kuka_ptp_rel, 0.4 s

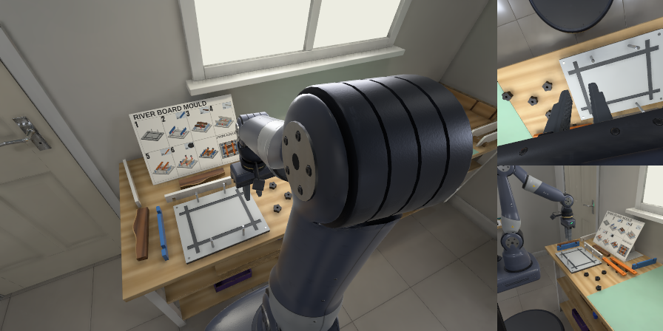R joints 11 10 108 0 63 -9, 370 -61 1009, -1 0 -100, 3 100 0, 26. Torso joints 496. Base. Camera 14 119 1524, 64 -30 -71, -42 -91 0

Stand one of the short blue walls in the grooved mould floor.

PTP_REL {A1 -13.42, A2 8.40, A3 -1.81, A4 0.08, A5 -6.62, A6 13.80}
